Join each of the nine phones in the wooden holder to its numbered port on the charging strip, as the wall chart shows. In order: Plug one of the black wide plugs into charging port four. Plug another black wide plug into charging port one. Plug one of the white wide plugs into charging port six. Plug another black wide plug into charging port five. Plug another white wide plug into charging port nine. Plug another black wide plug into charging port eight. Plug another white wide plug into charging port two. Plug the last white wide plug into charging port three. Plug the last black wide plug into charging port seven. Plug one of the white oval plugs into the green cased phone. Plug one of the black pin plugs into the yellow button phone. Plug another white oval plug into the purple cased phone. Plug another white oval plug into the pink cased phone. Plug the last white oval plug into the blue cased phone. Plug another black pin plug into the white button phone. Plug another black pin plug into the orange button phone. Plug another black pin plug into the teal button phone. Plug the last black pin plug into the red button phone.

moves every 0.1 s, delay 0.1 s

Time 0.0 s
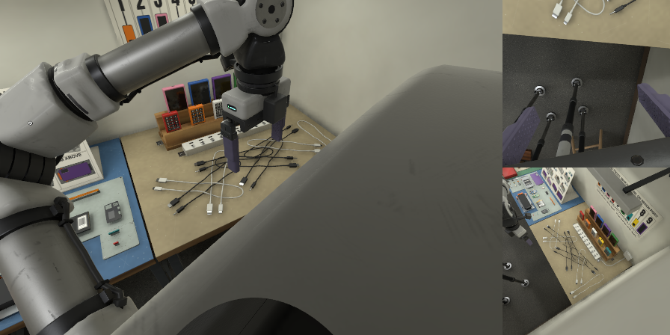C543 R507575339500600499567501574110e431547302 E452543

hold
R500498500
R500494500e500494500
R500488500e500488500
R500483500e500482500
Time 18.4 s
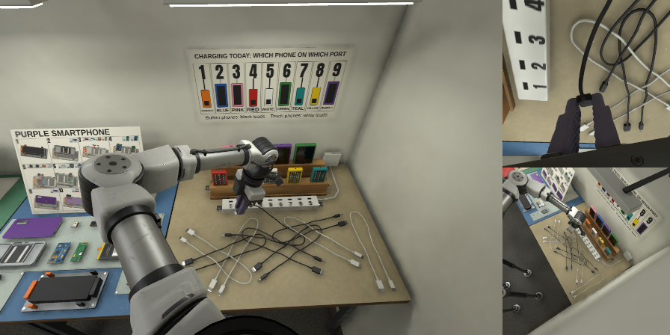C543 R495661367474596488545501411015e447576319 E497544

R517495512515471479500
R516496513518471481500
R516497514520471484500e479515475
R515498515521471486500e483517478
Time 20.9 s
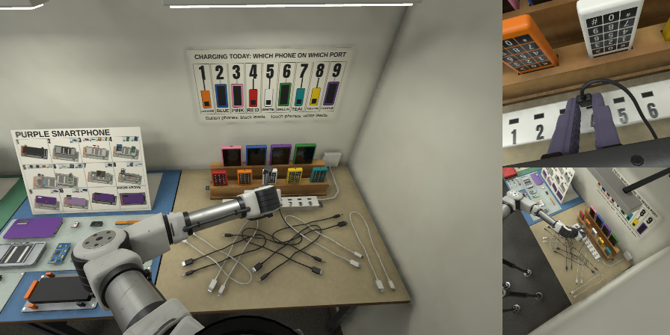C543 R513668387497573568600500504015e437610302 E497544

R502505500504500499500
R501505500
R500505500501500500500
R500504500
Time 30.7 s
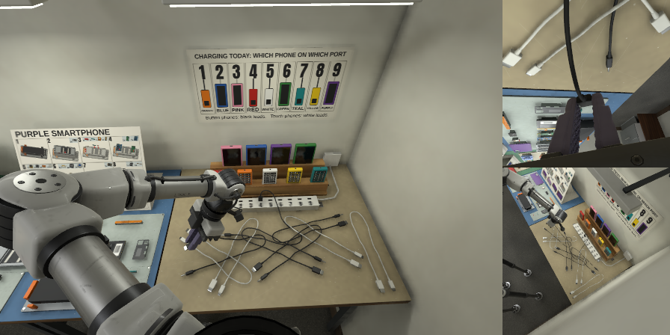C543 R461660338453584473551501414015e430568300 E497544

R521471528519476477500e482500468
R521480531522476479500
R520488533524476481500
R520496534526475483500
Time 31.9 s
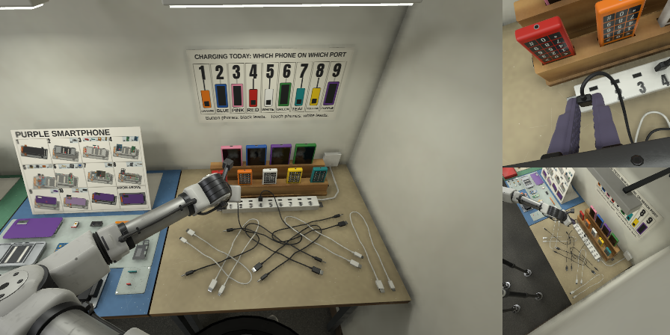C543 R485661382500578563600500500015e423605281 E497544

R503519509
R502513504
R501508502
hold
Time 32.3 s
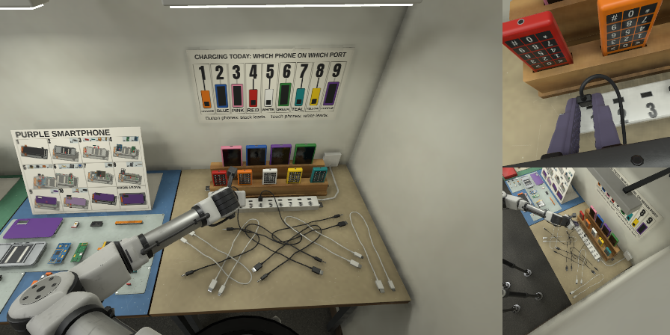C543 R486667385497574567600500504015e425610282 E497544

hold
R500500499
hold
hold
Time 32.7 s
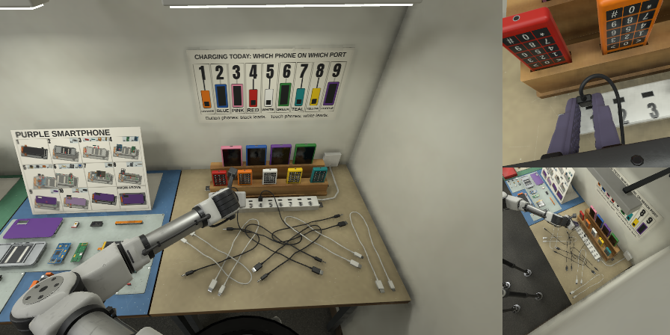C543 R486668386497574567600500504015e426611282 E497544

hold
R501501501
R502502501
R502503501
R501503501
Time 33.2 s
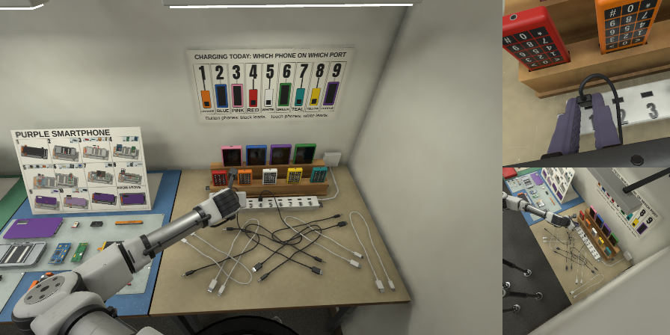C543 R487669386497574567600500504015e426611282 E497544

R500504500
R500504500
R500504500
R500505500
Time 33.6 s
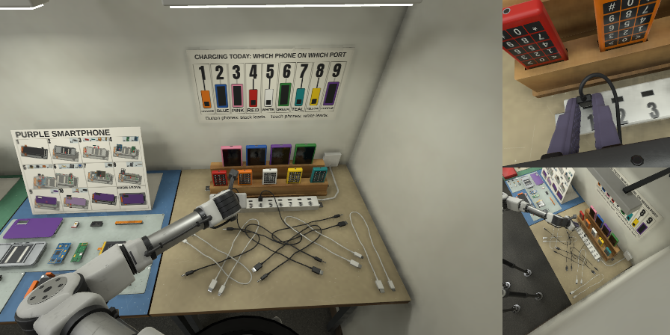C543 R487671386497574567600500504015e426612282 E497544

R499505500
R499506501
R499507501
R500508501
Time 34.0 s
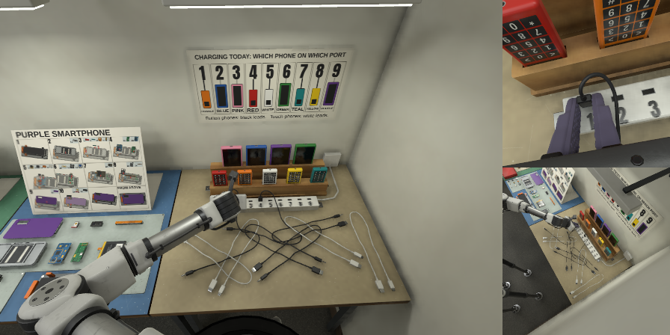C543 R487672386497574567600500504015e426613282 E497544

R500509501
R500510501
hold
R500501501500500500500
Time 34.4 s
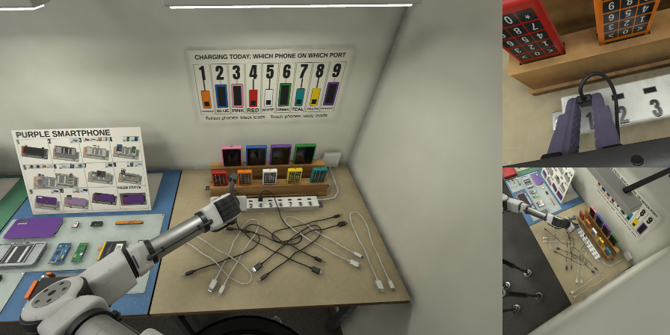C543 R487673386497573568600500504015e427615282 E497544

hold
hold
hold
hold
hold
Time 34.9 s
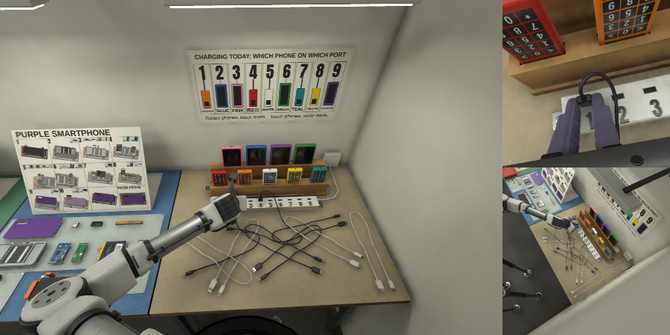C543 R487673386497574568600500504015e427614282 E497544

R500503501
R500504501499500500515
R499504501499499500511
hold
R500504501500500500500
hold
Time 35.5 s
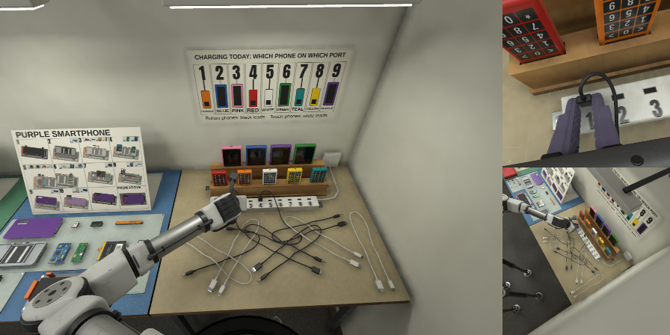C543 R487673386497574568600500505015e427615282 E497544

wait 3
R500500500
R500499500
hold
R500498500
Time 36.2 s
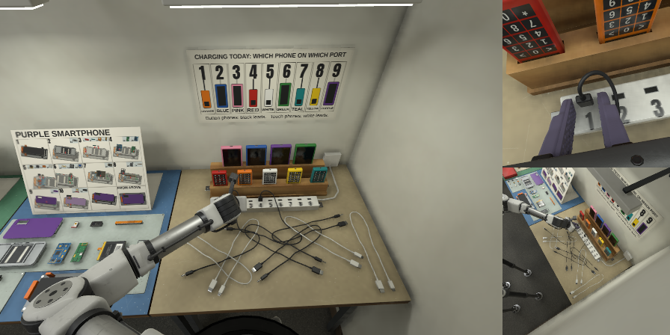C543 R487674386497574567600500504026e427615282 E497544

R500498500
R500495497
R500492494500500500504
R502486488498499500500
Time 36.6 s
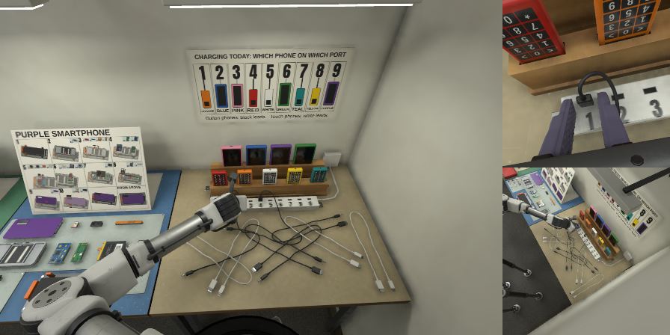C543 R487672385497574567600500504026e426614281 E497544

R507479483496498500507
R515471479492495499500e499484512
R523464478488492499512e503480525
R532460477484489498500e513480540
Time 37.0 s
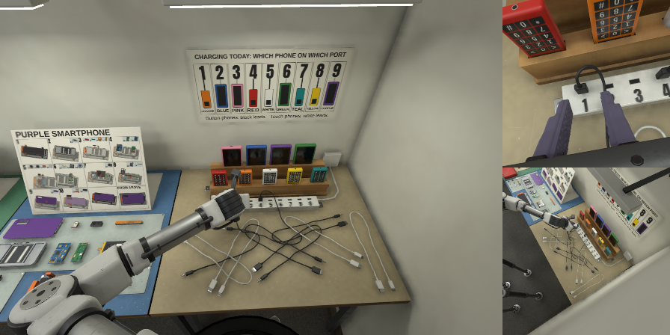C543 R490664379495578563600500508033e425610282 E497544

R539459476480487496506e522481549
R545462475477485494500e530485553
R549467473475484493500e535480554
R555476470473483490500e534471549
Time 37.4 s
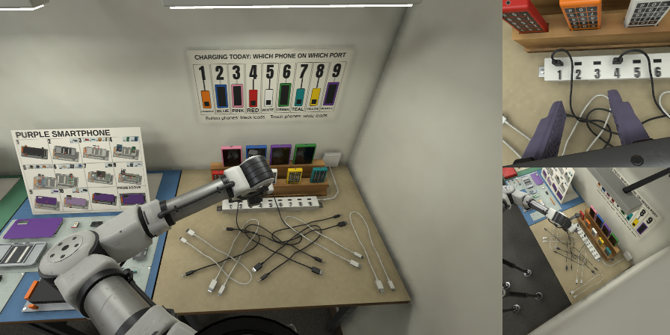C543 R507646367491594534596499529048e437601306 E497544

R559484469472481488500e533469542
R562491468472480486500e534490533
R564498468473480484505e532515523
R562508470475482483500e528533513
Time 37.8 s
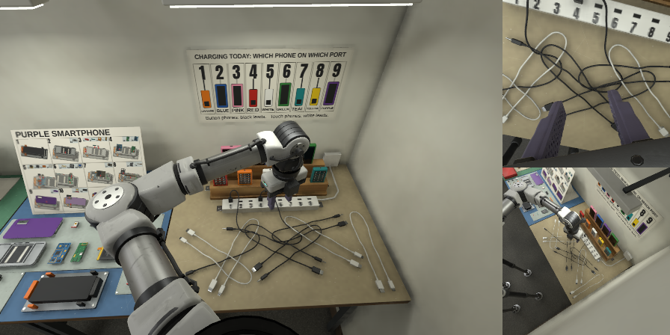C543 R528640356501600499586500551048e447593318 E497544

R559517472479484483500e524540505
R557526474482485484500
R555534476485486485505e521554491
R553538477487487485497
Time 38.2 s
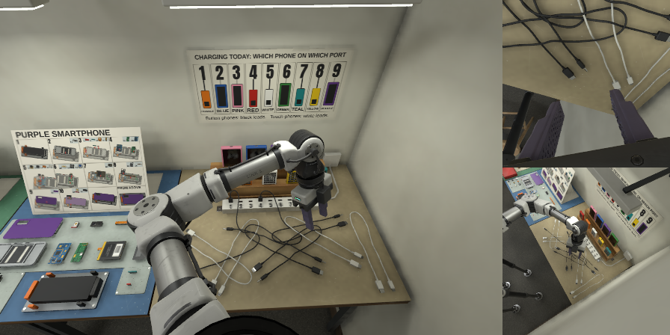C543 R553646344527592472572500570053e458609321 E497544

R551539478488488485500
R546539481490489486500
R539540484492490488500
R528536489494493491500e511530480
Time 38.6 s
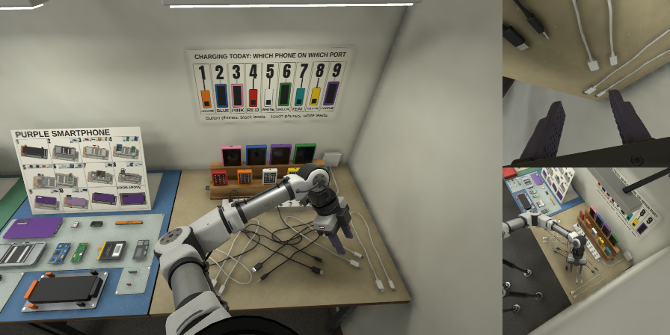C543 R574661335550578463559500581050e466630314 E497544

R518531494496495494500e507520485
R508522497
R503514499
R500507500
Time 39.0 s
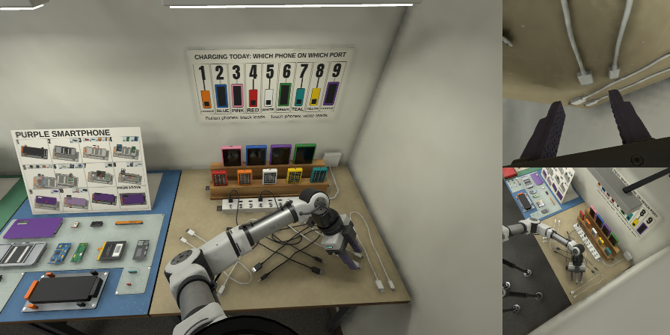C543 R583675331560571463552501585050e470640308 E497544

hold
hold
hold
R501501500500500500477
R501502501
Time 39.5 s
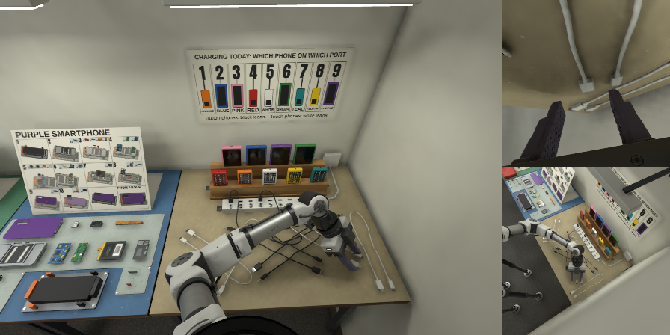C543 R583676331560571463552501585050e470640307 E497544

R502503501
R502503501500501499500
R502504501
R501505501
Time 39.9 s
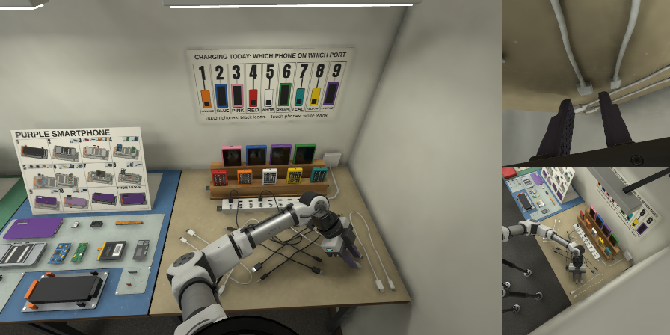C543 R584677332560570462553500585027e471641307 E497544

R500505500
R499505500
R499506500
R500506500
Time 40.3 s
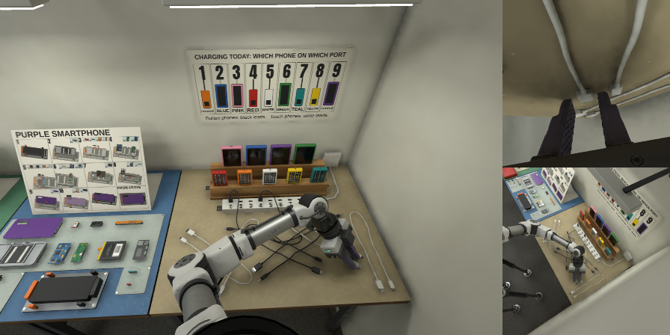C543 R584679332560570462553500585027e471641307 E497544

R500505500
hold
hold
R500501500500500501473
hold
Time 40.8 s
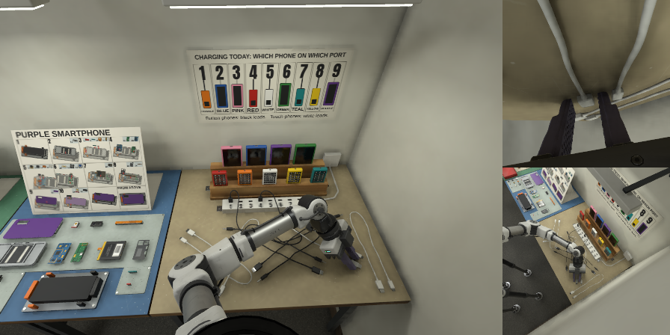C543 R584680332561570462553500585027e471642306 E497544

hold
hold
hold
hold
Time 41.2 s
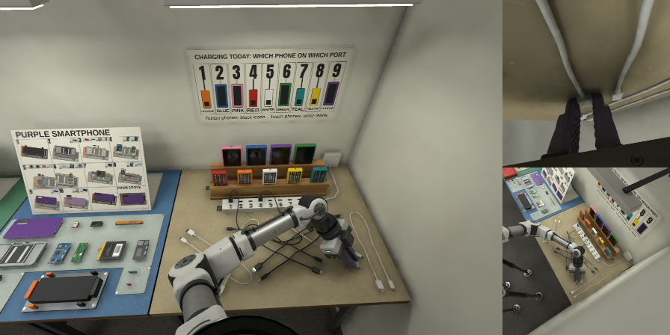C543 R584680332560571462553500585015e472642307 E497544

hold
hold
R500496499
R500491500
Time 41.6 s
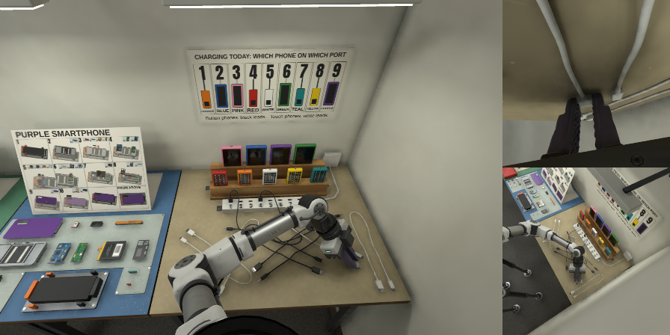C543 R584680332560571462553500585015e471642307 E497544

R499482502501501501500
R496474504503503503500
R489465508506506508500e497470526
R484459513509509512500e498457534
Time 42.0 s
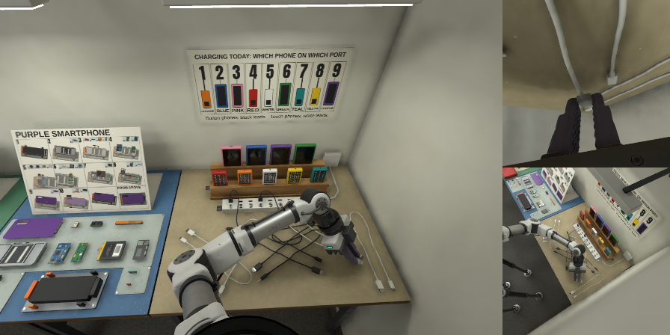C543 R583674333558573463554500584015e471639309 E497544

R477455519513513516500e502446539
R472456524516516520500e505439538
R468461528520517521500
R466469531523518521500
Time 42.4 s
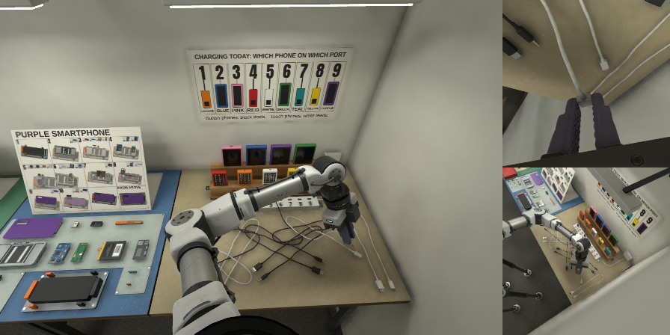C543 R571654342529592472571500571015e472611328 E497544

R465479533525519520500
R465487535527519519500
R464495537529519517500e490462503
R464501539530519515500
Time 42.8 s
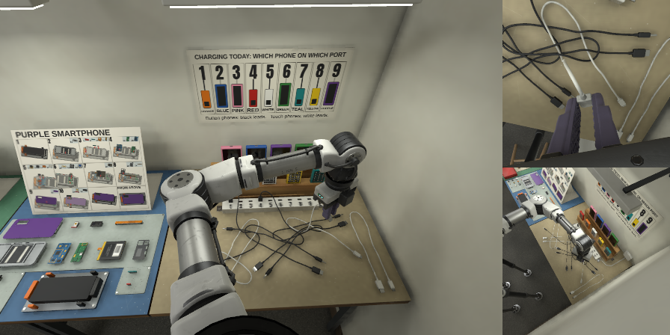C543 R557646356498600506588499548015e469593332 E497544

R463511541530519513500
R464519541530519510500e473491487
R466526540529517507500e470496484
R468530538527516505500
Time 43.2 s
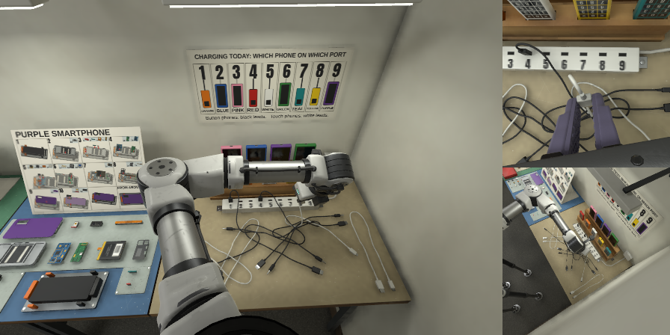C543 R541651373489586549598500522015e458587327 E497544

R475531532521513503500
R483529524515509501500
R491523516508505500500e494512494
R495518510504502500500
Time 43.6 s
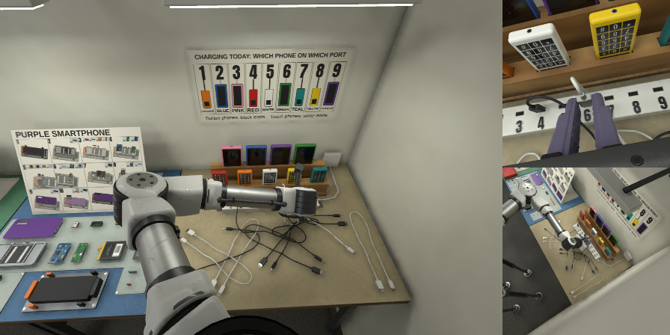C543 R532662385495570571600500506015e452592322 E497544

R499512505
R500507501
R500503500
hold
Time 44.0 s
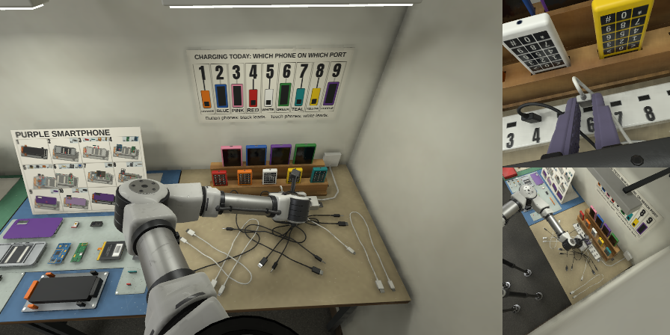C543 R531668387497568574600500504015e452595322 E497544

hold
hold
hold
hold
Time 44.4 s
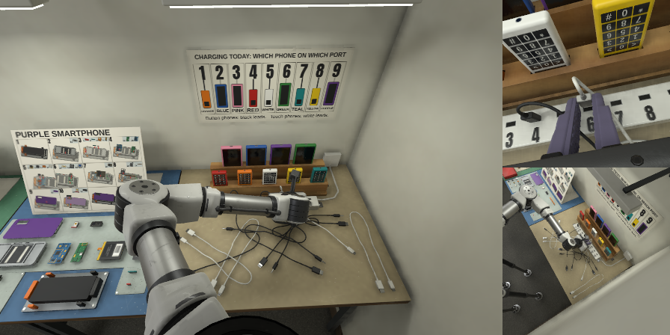C543 R531668387497568573600500504015e452595322 E497544

hold
hold
hold
hold
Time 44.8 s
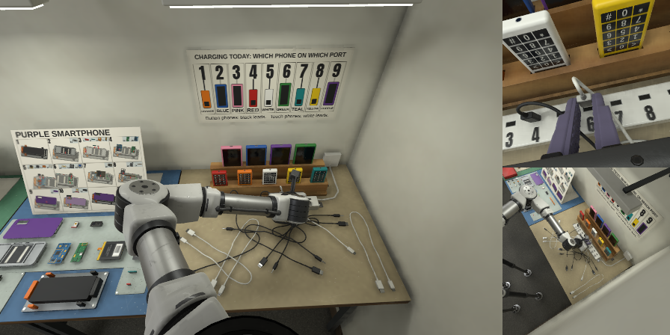C543 R531668387497568573600500504015e452595322 E497544

hold
hold
R499501500499500500500
R499503500
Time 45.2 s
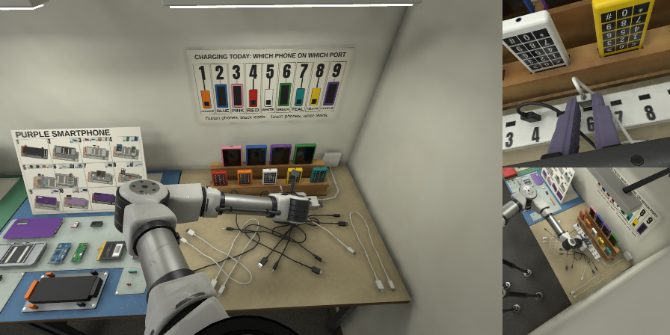C543 R531668387497568573600500504015e452595322 E497544

R499503500
R499504500
R499504500
R500504500
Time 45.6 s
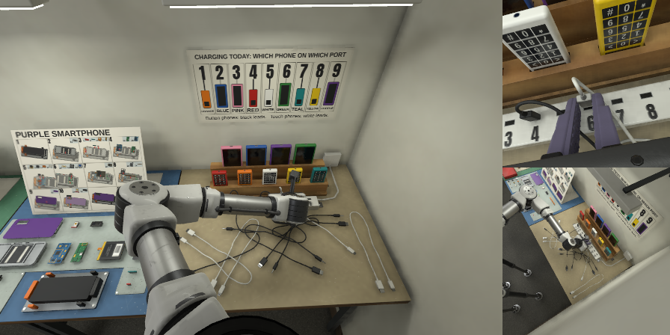C543 R531670387497568573600500504015e452596321 E497544

R500504500
R500505500
R500505501
R500505500
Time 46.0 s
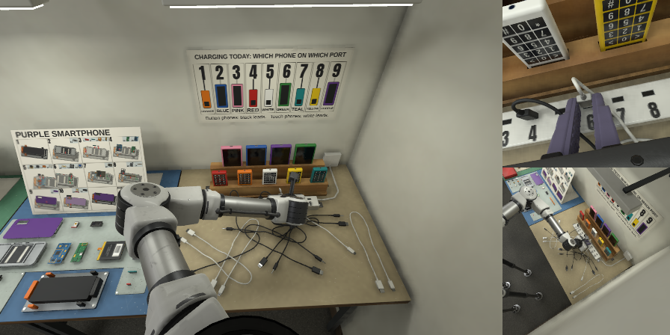C543 R531671387497568573600500504015e452597321 E497544

R500506500
R500508500
R500508500e501500501
R500509501
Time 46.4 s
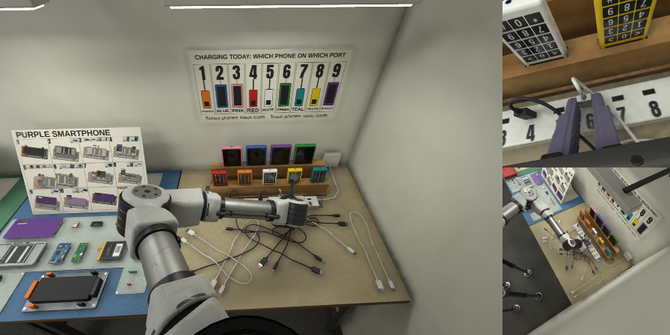C543 R531672388497568574600500504015e453598322 E497544

R500508500
hold
hold
R500501501500500500500
hold
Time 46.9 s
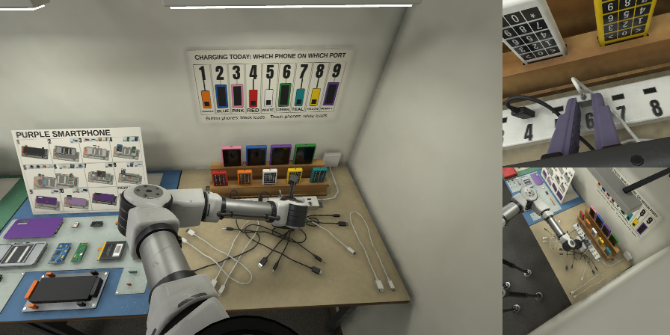C543 R531673388497567574600500504015e453598322 E497544

hold
hold
R500500500
hold
hold
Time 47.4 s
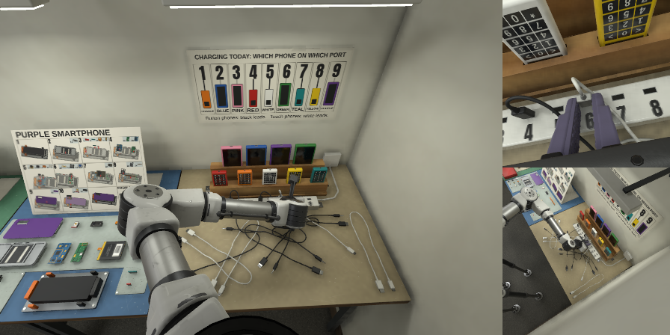C543 R531673387497567574600500505015e453598322 E497544

hold
R500500500500500500515
R500502500499500500511
R500504500
R500504500499500500500
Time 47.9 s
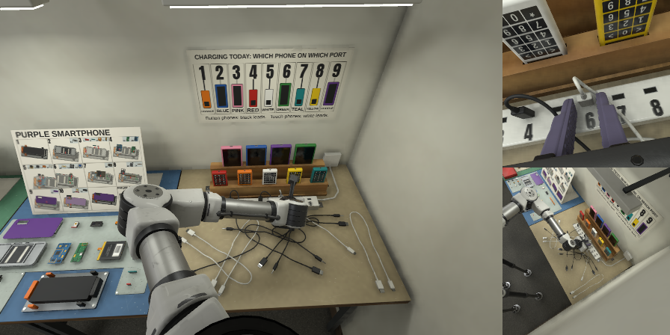C543 R531674387496568573600500504030e453598321 E497544

hold
hold
hold
R500500500
